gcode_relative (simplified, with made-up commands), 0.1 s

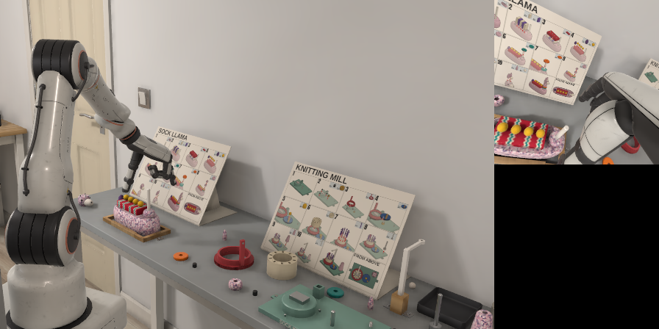R 692 158 998, 9 12 -99, 80 -60 0, 98, tips 21 -16 175, 22 146 177, 9 61 105, -14 57 94, -30 56 84. Base. Camera -669 -732 1552, 89 36 -29, 39 -92 3

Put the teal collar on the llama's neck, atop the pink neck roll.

G91 G1 X-1.9 Y-21.8 Z-4.2 A-0.6 B1.5 C-3.0 S80.8
M100 (thumb) 0.0 2.4 -0.9
M100 (index) 0.1 -3.3 -0.3
